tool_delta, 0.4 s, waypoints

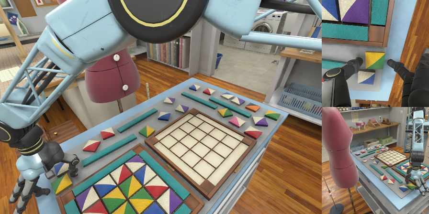R -383 526 312, 0 100 0, -72 0 -69, 69, tips 0 -47 176, 30 123 159, 0 44 178, -30 124 158. Base. Camera 563, -3 58 81, 100 5 0

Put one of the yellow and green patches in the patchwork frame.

R500500508500500500501t500500500i500503497m500500500r500501499 B500500500
